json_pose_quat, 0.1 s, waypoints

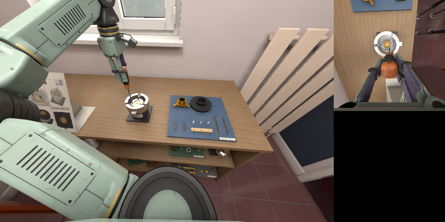R 667 194 269, 0 0 -100, -99 11 0, 31. Base. Camera 235 1 521, 67 1 -74, 1 -100 0
{"arm": {"position": [0.667, 0.194, 0.269], "rotation": [0.001, -0.667, 0.745, 0.001], "gripper": 0.031}, "base": [0.000, 0.000, 0.000]}

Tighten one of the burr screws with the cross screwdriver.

{"arm": {"position": [0.667, 0.193, 0.269], "rotation": [0.001, -0.894, 0.448, 0.001], "gripper": 0.021}}
